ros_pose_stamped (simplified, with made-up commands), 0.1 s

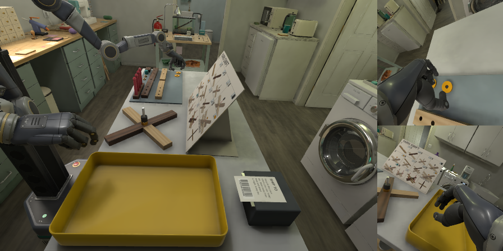R 386 -354 953, 39 34 -86, 88 13 45, 12, tips 15 33 124, 24 60 126, 6 60 125, -10 40 66, -21 39 60. L 595 500 843, 4 -8 -100, -87 -50 0, 27, tips 16 -18 106, 16 -76 107, 6 -44 74, -10 -40 66, -21 -39 60. Base. Camera 615 -716 1276, 6 81 -58, 100 -2 6
right_pose: {position: {x: 0.3862, y: -0.3535, z: 0.9532}, orientation: {x: 0.605, y: 0.750, z: 0.263, w: 0.046}}
right_gripper: {position: 0.0121}
right_thumb: {thumb_x: 0.0149, thumb_y: 0.0331, thumb_z: 0.1245}
right_index: {index_x: 0.0238, index_y: 0.0601, index_z: 0.1255}
right_middle: {middle_x: 0.0062, middle_y: 0.0602, middle_z: 0.1252}
right_ring: {ring_x: -0.0096, ring_y: 0.0400, ring_z: 0.0661}
right_little: {little_x: -0.0213, little_y: 0.0393, little_z: 0.0598}
left_pose: {position: {x: 0.5948, y: 0.4998, z: 0.8428}, orientation: {x: 0.864, y: -0.501, z: 0.036, w: 0.024}}
left_gripper: {position: 0.0271}
left_thumb: {thumb_x: 0.0160, thumb_y: -0.0177, thumb_z: 0.1063}
left_index: {index_x: 0.0164, index_y: -0.0760, index_z: 0.1073}
left_middle: {middle_x: 0.0060, middle_y: -0.0437, middle_z: 0.0742}
left_ring: {ring_x: -0.0100, ring_y: -0.0402, ring_z: 0.0663}
left_little: {little_x: -0.0207, little_y: -0.0391, little_z: 0.0595}
base: {forward: 0.0000, left: 0.0000, turn_left: 0.000}

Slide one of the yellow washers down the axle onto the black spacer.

right_pose: {position: {x: 0.3863, y: -0.3533, z: 0.9532}, orientation: {x: 0.605, y: 0.750, z: 0.264, w: 0.045}}
right_gripper: {position: 0.0124}
right_thumb: {thumb_x: 0.0151, thumb_y: 0.0332, thumb_z: 0.1244}
right_index: {index_x: 0.0233, index_y: 0.0605, index_z: 0.1249}
right_middle: {middle_x: 0.0062, middle_y: 0.0600, middle_z: 0.1250}
right_ring: {ring_x: -0.0096, ring_y: 0.0403, ring_z: 0.0665}
right_little: {little_x: -0.0210, little_y: 0.0394, little_z: 0.0601}
left_pose: {position: {x: 0.5952, y: 0.4980, z: 0.8254}, orientation: {x: 0.864, y: -0.501, z: 0.036, w: 0.024}}
left_thumb: {thumb_x: 0.0163, thumb_y: -0.0175, thumb_z: 0.1061}
left_middle: {middle_x: 0.0060, middle_y: -0.0436, middle_z: 0.0736}
left_ring: {ring_x: -0.0101, ring_y: -0.0402, ring_z: 0.0658}
left_little: {little_x: -0.0208, little_y: -0.0392, little_z: 0.0594}
base: {forward: 0.0000, left: -0.0001, turn_left: 0.000}
